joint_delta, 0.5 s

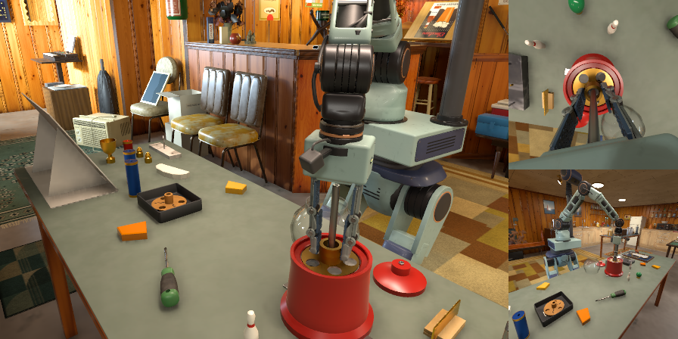R joints -23 38 14 99 -13 44 10, 460 278 147, 0 0 -100, 54 -84 0, 37. Torso joints 379. Base. Camera 864 665 486, -51 -78 -36, -84 55 0

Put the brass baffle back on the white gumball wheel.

R498506498502498492502521 B500500500
